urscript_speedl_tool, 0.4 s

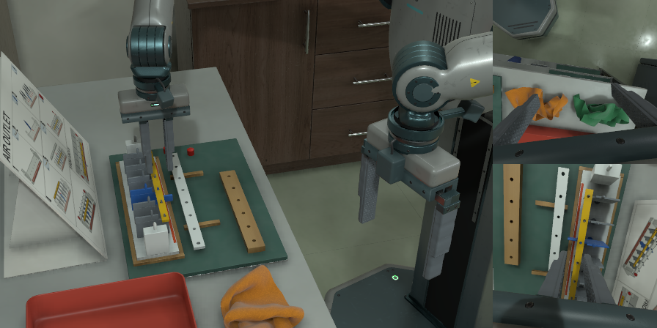R -178 840 1213, 0 100 0, -97 0 -24, 29. L 211 680 793, 0 100 0, 52 0 -86, 128. Base. Camera 958, 0 57 82, 100 0 0

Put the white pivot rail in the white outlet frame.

speedl(in_tool([-0.003, -0.091, 0.113, 0.00, 0.00, 0.00]), a=5) # right
rq_move(192) # right
speedl(in_tool([0.001, 0.000, 0.000, 0.00, 0.00, 0.00]), a=5) # left
rq_move(0) # left
set_base([0.000, 0.000, 0.000])
